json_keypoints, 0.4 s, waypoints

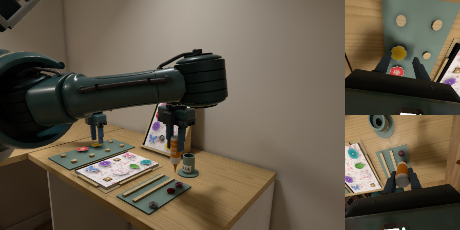R 434 -267 149, 1 0 -100, -1 -100 0, 30. L 496 235 43, 0 -1 -100, -14 -99 1, 57. Base. Camera -149 -717 419, 76 61 -23, 63 -78 2
{"right": {"points": [432.8, -267.5, 268.9, 434.0, -242.0, 149.0, 433.6, -292.4, 148.9]}, "left": {"points": [496.2, 236.1, 162.5, 491.2, 197.0, 42.9, 501.6, 272.8, 42.1]}, "base": [0.0, 0.0, 0.000]}

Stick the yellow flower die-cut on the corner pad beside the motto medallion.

{"right": {"points": [433.1, -267.8, 269.0, 434.1, -244.8, 149.1, 433.8, -290.2, 148.9]}, "left": {"points": [496.3, 247.4, 153.9, 491.4, 208.4, 34.2, 500.7, 284.3, 33.5]}, "base": [-0.2, -0.1, 0.000]}
